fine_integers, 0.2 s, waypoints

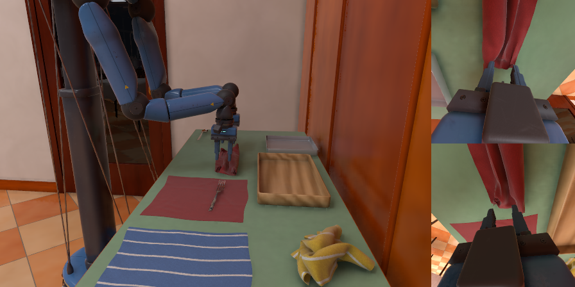R 462 -46 67, -3 0 -100, 100 1 -3, 38. L 458 182 67, -3 0 -100, -100 -1 3, 38. Base. Camera 597 -1183 468, -14 95 -29, 99 14 -1
46250,-4634,6685,-21913,-22153,372,3786,45786,18157,6654,22164,-21901,-367,3837,0,0,0

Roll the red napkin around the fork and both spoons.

44324,-3709,6594,-22088,-22328,69,4186,43700,17261,6624,22347,-22113,39,4237,16,20,-5
